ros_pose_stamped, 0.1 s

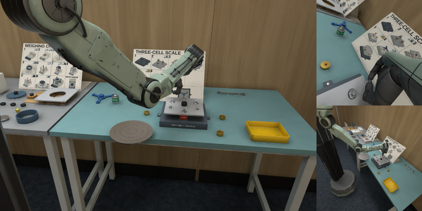R 655 358 945, 0 2 -100, 6 100 2, 1, tips 22 41 128, 24 69 131, 8 53 78, -13 51 69. Base. Camera 19 -536 1405, 47 77 -44, 86 -52 0
pose: {position: {x: 0.6548, y: 0.3580, z: 0.9446}, orientation: {x: -0.030, y: -1.000, z: -0.009, w: 0.001}}
gripper: {position: 0.0008}
thumb: {thumb_x: 0.0219, thumb_y: 0.0414, thumb_z: 0.1284}
index: {index_x: 0.0243, index_y: 0.0692, index_z: 0.1308}
middle: {middle_x: 0.0082, middle_y: 0.0533, middle_z: 0.0776}
ring: {ring_x: -0.0134, ring_y: 0.0507, ring_z: 0.0693}
base: {forward: 0.0000, left: 0.0000, turn_left: 0.000}

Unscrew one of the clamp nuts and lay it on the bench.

pose: {position: {x: 0.6233, y: 0.3817, z: 0.9435}, orientation: {x: -0.121, y: -0.993, z: -0.006, w: -0.003}}
gripper: {position: 0.0000}
thumb: {thumb_x: 0.0225, thumb_y: 0.0436, thumb_z: 0.1270}
index: {index_x: 0.0243, index_y: 0.0657, index_z: 0.1292}
middle: {middle_x: 0.0081, middle_y: 0.0535, middle_z: 0.0778}
ring: {ring_x: -0.0134, ring_y: 0.0503, ring_z: 0.0695}
base: {forward: -0.0001, left: 0.0000, turn_left: 0.000}
